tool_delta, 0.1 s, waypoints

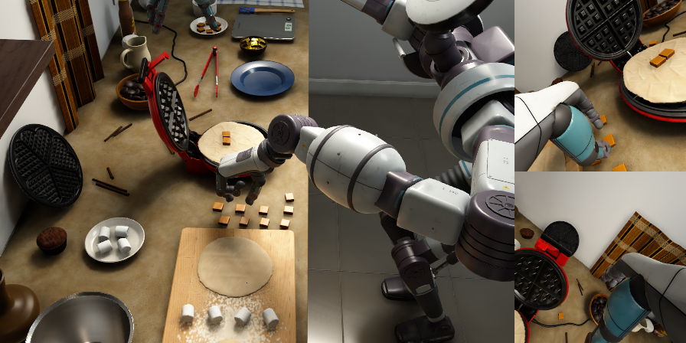R -183 686 1295, 0 100 0, -100 0 -9, 119, tips 21 -14 152, 30 130 154, 6 130 155. L -45 953 954, -3 100 0, 99 3 -13, 14, tips 21 -34 153, 23 -82 155, 9 -54 93. Camera 999, 0 67 74, 100 0 0

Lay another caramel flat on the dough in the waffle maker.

R499500500 L499500505500500500499t500500500i500500500m500500500
